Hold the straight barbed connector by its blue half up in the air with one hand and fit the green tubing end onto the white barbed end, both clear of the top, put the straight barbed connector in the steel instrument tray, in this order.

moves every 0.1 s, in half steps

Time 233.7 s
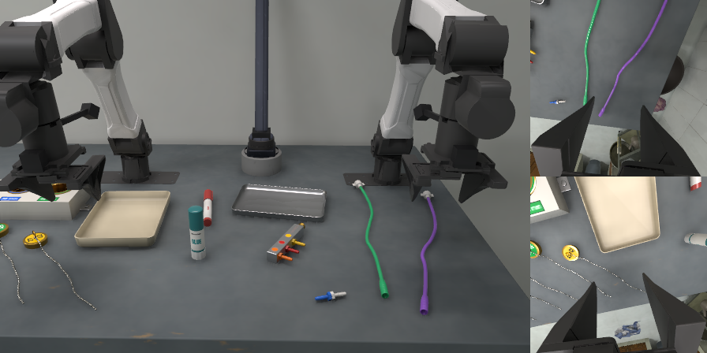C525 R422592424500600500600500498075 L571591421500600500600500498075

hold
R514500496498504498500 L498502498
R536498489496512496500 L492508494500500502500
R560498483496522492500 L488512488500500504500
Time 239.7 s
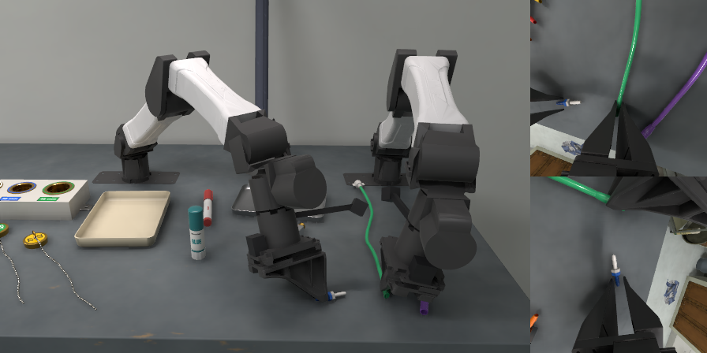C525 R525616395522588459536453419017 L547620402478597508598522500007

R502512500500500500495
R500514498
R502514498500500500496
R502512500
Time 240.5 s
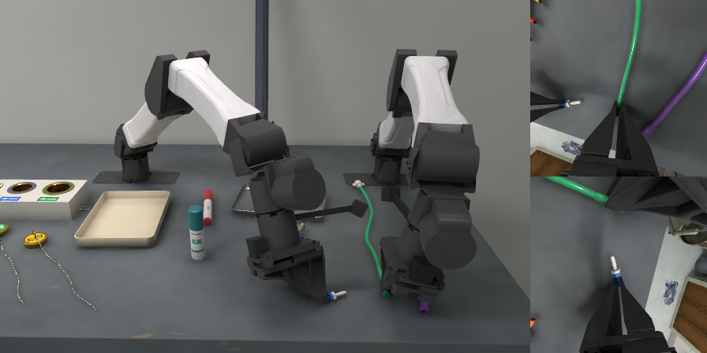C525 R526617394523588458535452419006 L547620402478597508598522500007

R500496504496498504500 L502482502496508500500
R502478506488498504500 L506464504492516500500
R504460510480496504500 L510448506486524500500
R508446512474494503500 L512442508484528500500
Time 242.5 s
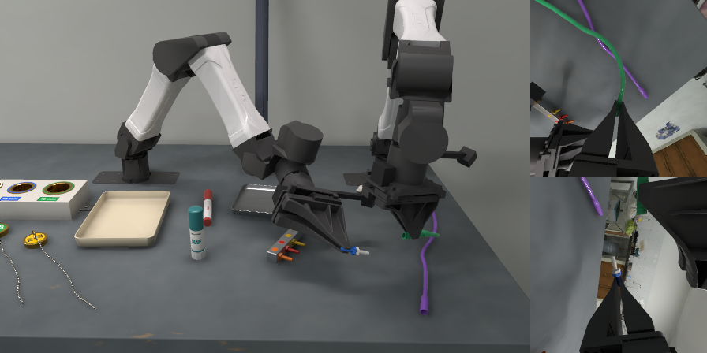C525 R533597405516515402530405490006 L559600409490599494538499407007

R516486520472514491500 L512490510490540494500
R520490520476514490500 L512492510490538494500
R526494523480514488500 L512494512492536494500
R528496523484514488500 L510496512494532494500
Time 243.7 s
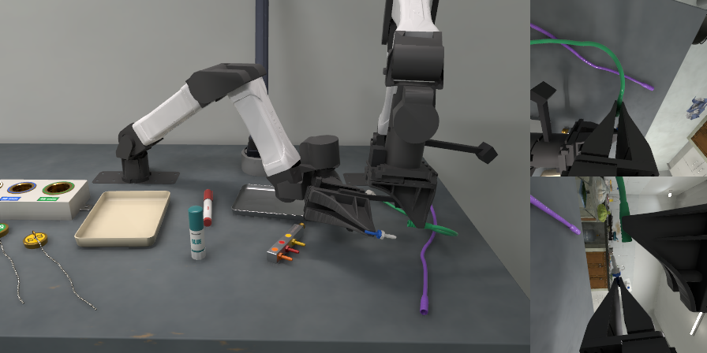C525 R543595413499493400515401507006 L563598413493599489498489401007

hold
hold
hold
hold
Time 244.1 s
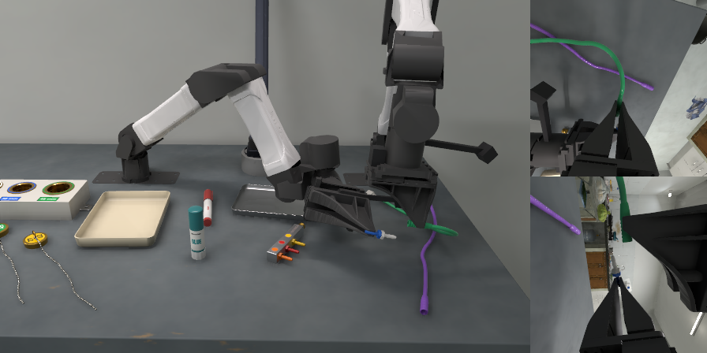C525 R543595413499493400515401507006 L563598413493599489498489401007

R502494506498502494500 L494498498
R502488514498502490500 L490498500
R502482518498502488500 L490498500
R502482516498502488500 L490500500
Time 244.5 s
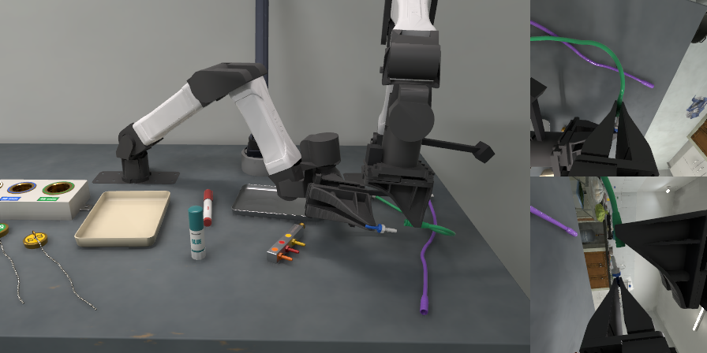C525 R543593415497492400510401508006 L561598413493599489498488401007

R504484514498502488500 L492500500
R504486510500500490500 L494500500
L496500500
hold
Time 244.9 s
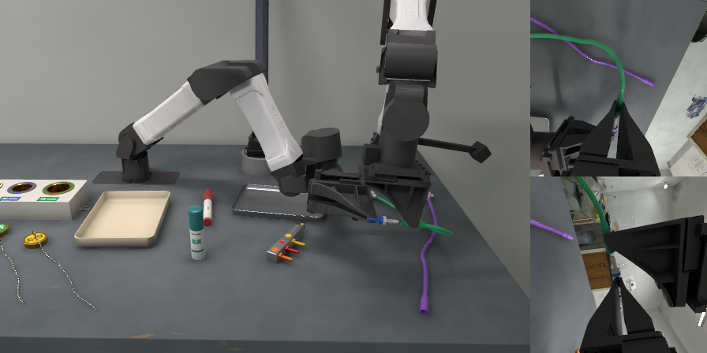C525 R544591417497492400505400508006 L560598413493599489498488401010

L500500500500500500505
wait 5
L498498500500500498505
L496498500
L494500500500500500500
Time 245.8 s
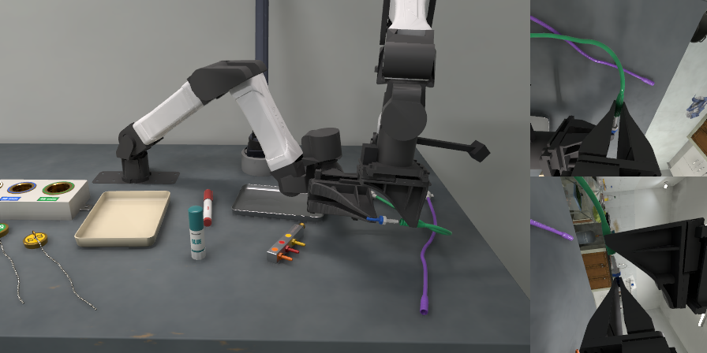C525 R544591417497492400505400508006 L559598413493599489498488401011

L492500500
L488500500
L486498500
L488498502
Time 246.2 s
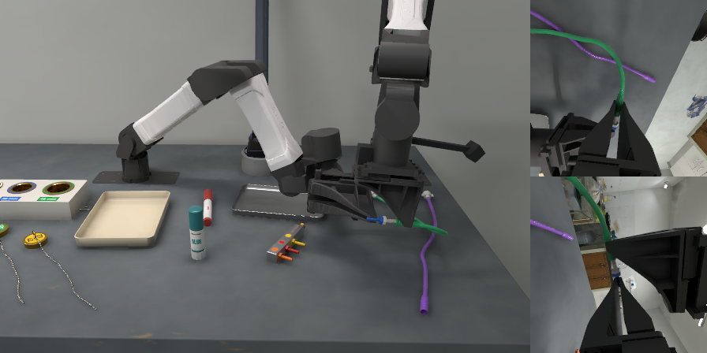C525 R544591417497492400505400508006 L557598413493599489498489401011

L492498502
hold
hold
R516496508498492500500 L478502498500502510500
R534496515496482500500 L460502497500504518500
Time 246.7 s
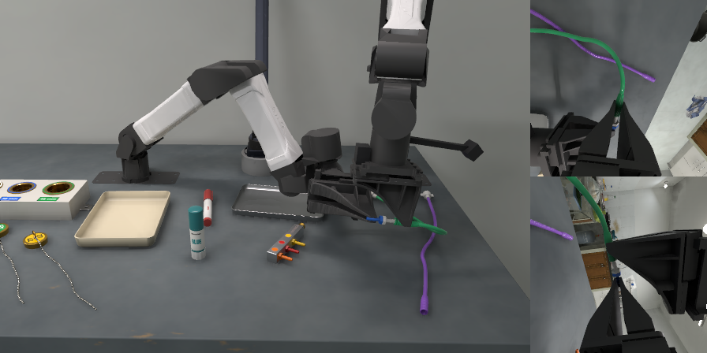C525 R544591417497492400505400508006 L557597413493599488498488401011

R550494521496474502500 L442498495497506526500
R565494529494464502500 L422496492497508534500
R579494538494456502500 L408496490497510542500
R591494544494448504500 L396494488497512548500
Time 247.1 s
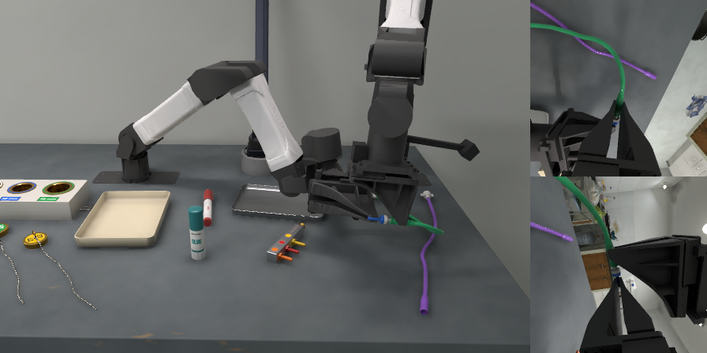C525 R545590417499491400504400509006 L554597414491599489498488401011

R605496552492440506500 L380494486495514554500
R615496560492434510500 L366490483495518562500
R623496566492428510500 L356488483495520568500
R629496571490424510500 L352486483495520572500
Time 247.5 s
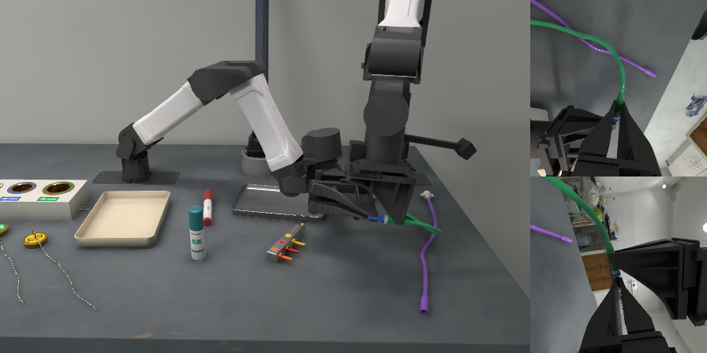C525 R546590418501491400502400509006 L552596414490599488498488401011

R635498575490422512500 L346486483495520574500
R637498577490420512500 L342484481494522576500
R635496577490420512500 L344484481
R631496575490422512500 L350486481
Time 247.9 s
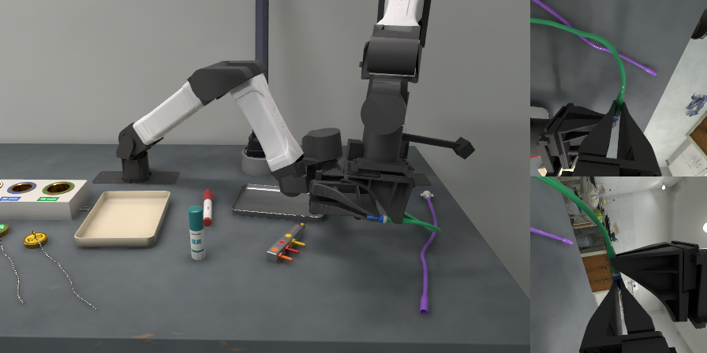C525 R547590418502491400501400509006 L551596414489599488497488401011

R613498560492434512500 L372492483495516564500
R589498544492448512500 L396498484495512552500
R563500529494462510500 L422502486497510538500
R538500515496476508500 L450504487497506526500
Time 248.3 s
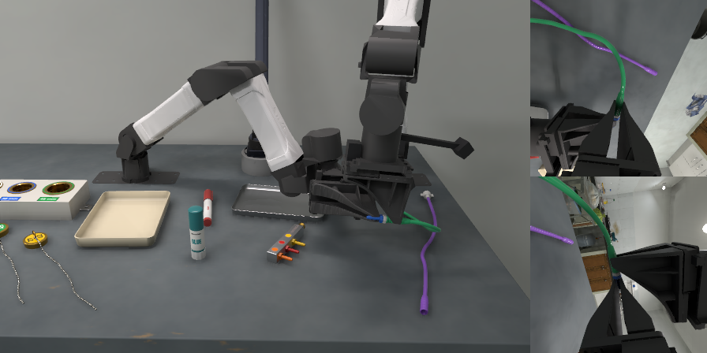C525 R546590418500491400502400509006 L552596414491599489498488401011

R514502506500490506500 L476506494500502512500
R490502496502504504500 L504506498500500500500
R470504491502514504500 L524504500500498490500
R456504485502522502500 L540502503500496482500
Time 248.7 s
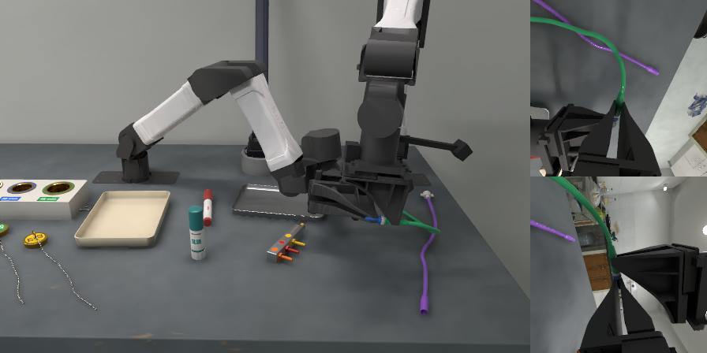C525 R543592417497492400506400508006 L553597414493599489498489401011

R460500489502522498500 L536500505500498480500
R466496491502520496500 L534498503500498482500
R482492496500510494500 L520498500500498490500
R496490500498502496500 L506498498498498498500
R500492500498500496500 L502500498498500498500
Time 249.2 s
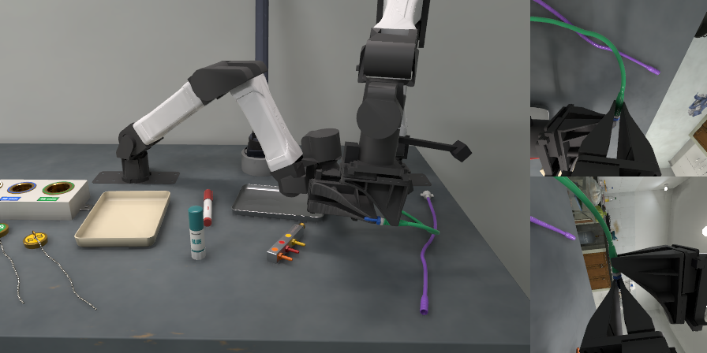C525 R543592417497492400507401508006 L553597414492599489498489401011

hold
hold
R496490500500502494518
hold
R496492498
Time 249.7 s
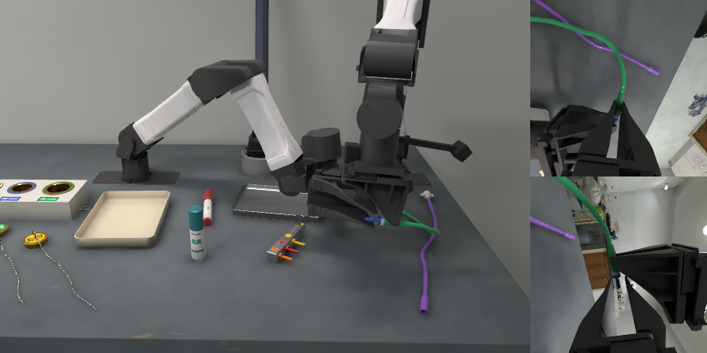C525 R543591417497492400505400508024 L553597414493599489498489401011

hold
R496496502
R482494514
R466496521498500500500
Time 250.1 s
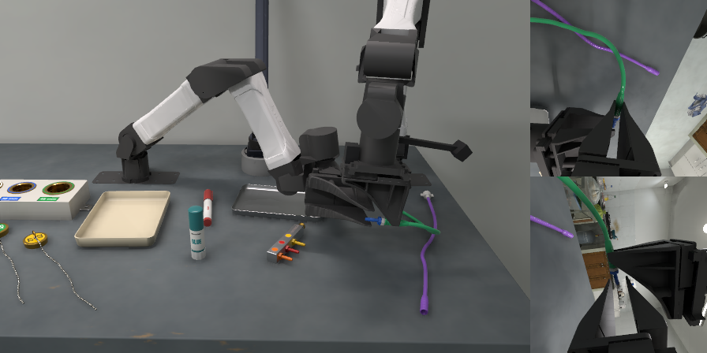C525 R541591418496492400505400508024 L553597414493599489498488401011

R450492499500502504500
R443488465500502508500
R441484435502500510500
R438484417502502510500
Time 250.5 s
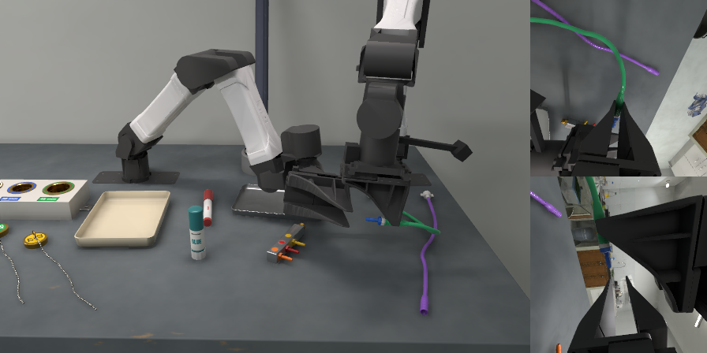C525 R531589411496492400510401508024 L553597414493599489498488401011

R434484411502502512500
R430486411502502512500
R426488417504500510500
R423490424506502510500
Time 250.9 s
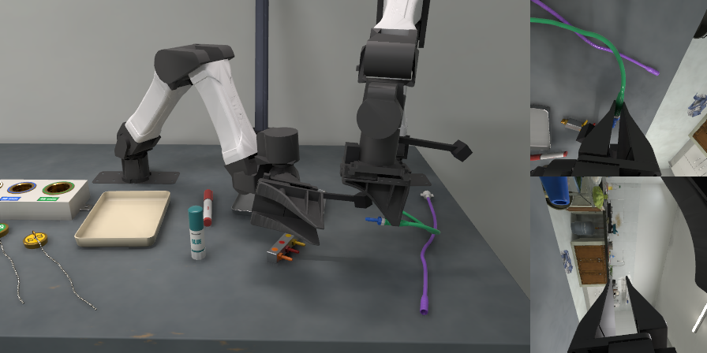C525 R518586395495493400517402506024 L553597414493599489498488401011

R425494433506502508500
R429496439506502508500
R437496445506500506500
R445496451506500506500
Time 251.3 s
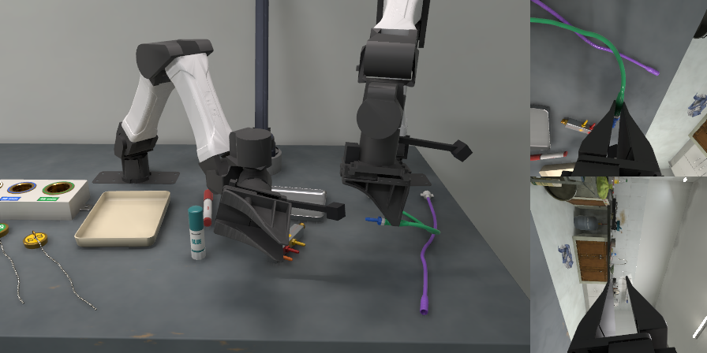C525 R506585383495496400522402502024 L553597414493599489498488401011

R451498459
R459498467504500504500 L500500500500500500500
R474498479 L490502516500506498500
L475504536502512498500
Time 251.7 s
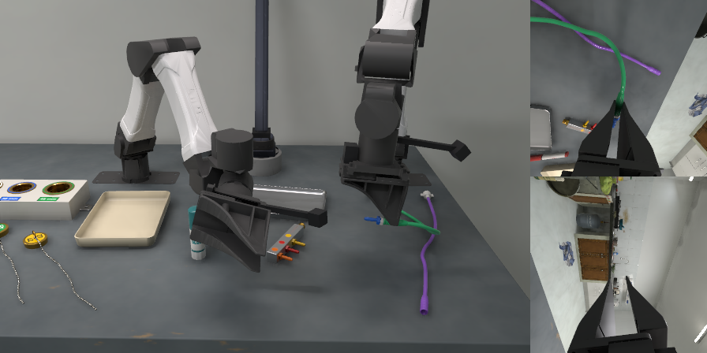C525 R499585378495498400524403500024 L552598416493599489495489401011

L457504557504520496500
L445506571504526496500
L434508585504530494500
L428512595504532494500
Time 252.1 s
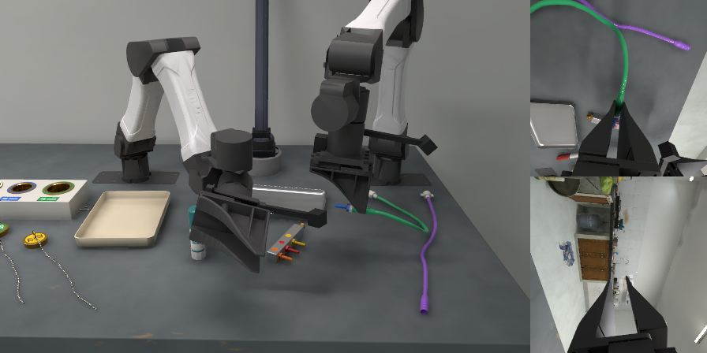C525 R499585378495498400524403500024 L541599429494600493478492403011

L424514599504532494500
L424516597504532494500
L428518593504532492500
L428522591502532492500
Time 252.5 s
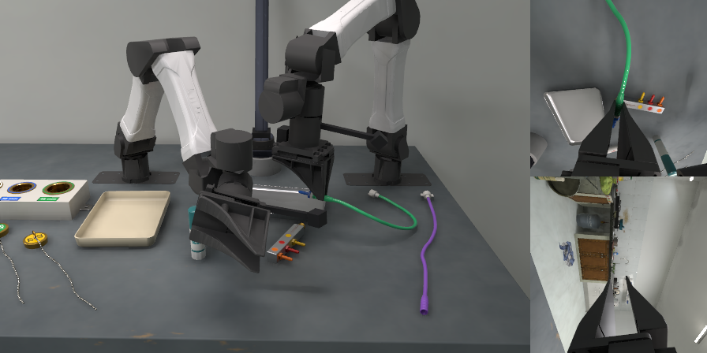C525 R499585378495498400524403500024 L526602447497600497458496409011

L432524587502532492500
L436526583500532492500
L445528575500528492500
L453528565500522494500
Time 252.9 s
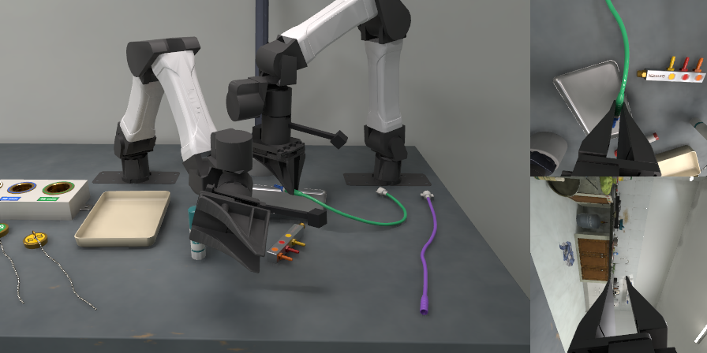C525 R499585378495498400524403500024 L515607461501600498441499419011

L463532551500514496500
L469538539500508496500
L479538528500506498500
L486534518500504498500
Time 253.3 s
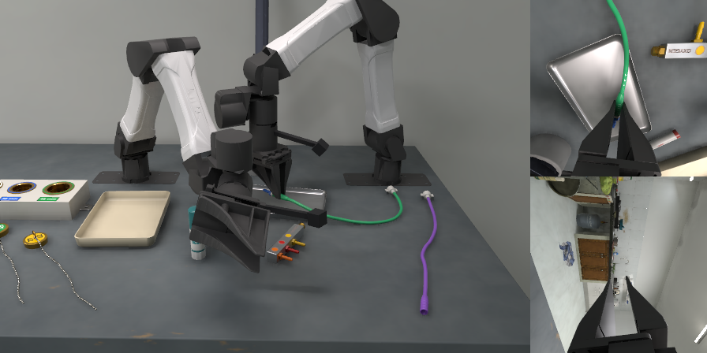C525 R499585378495498400524403500024 L509614468503600498436500423011

L492522510
hold
hold
hold
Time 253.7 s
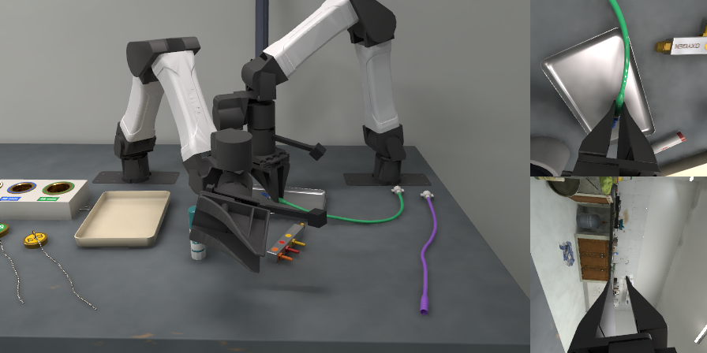C525 R499585378495498400524403500024 L508615469503600498436500423011

hold
hold
hold
hold
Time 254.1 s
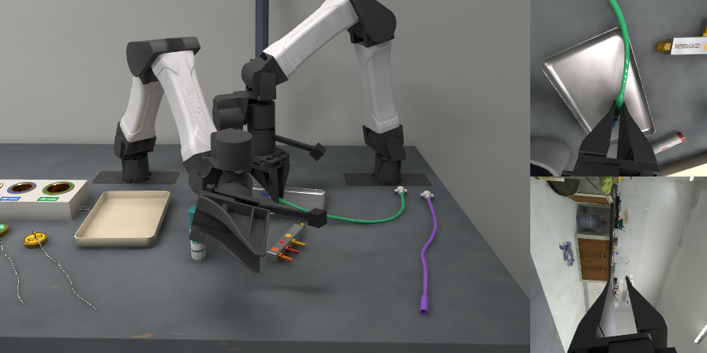C525 R499585378495498400524403500024 L508615469503600498436500423011

hold
hold
hold
L500504500
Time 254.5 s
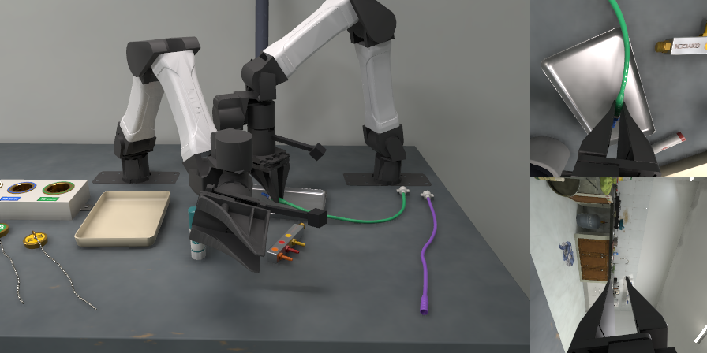C525 R499585378495498400524403500024 L508615469503600498436500423011

L500510498
L500514498
L500514500
L500514500
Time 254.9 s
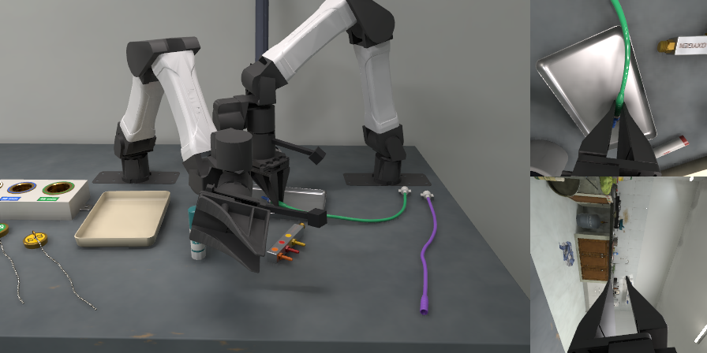C525 R499585378495498400524403500024 L508618469503600498436501423011

L500514498
L500514498
R500500500 L500500500
hold
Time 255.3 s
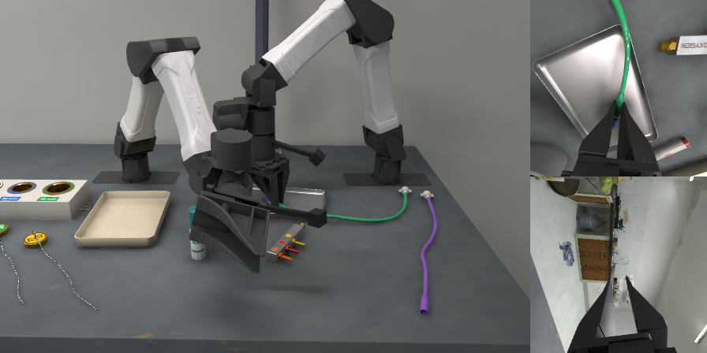C525 R499585378495498400524403500024 L509618469503600498436501423011

hold
hold
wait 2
L498498500500500500515
L498496500
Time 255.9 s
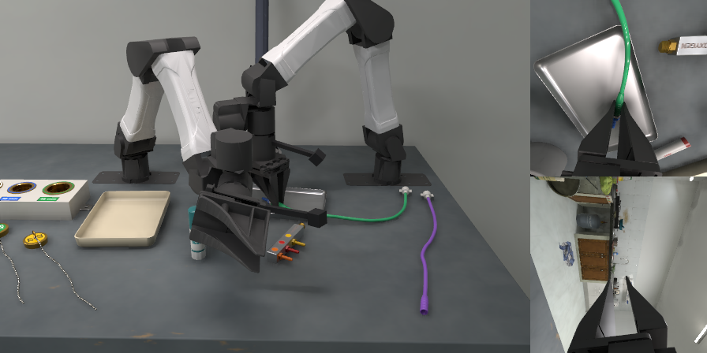C525 R499585378495498400524403500024 L509618469503600498436501423022

L500484500
L502470500
L506446500
L510426498
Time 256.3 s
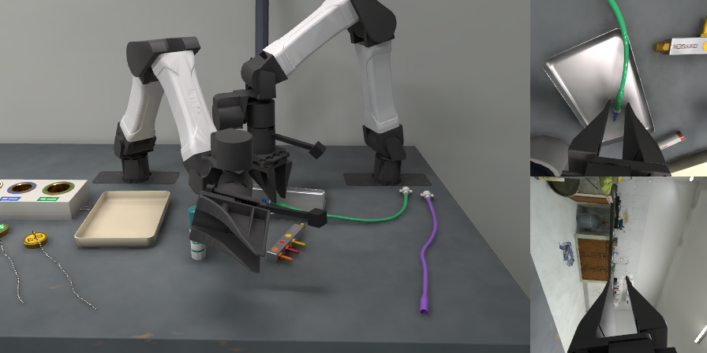C525 R499585378495498400524403500024 L509613469503600498436501423026

L528414491
L548412481
L569422475
L577438476
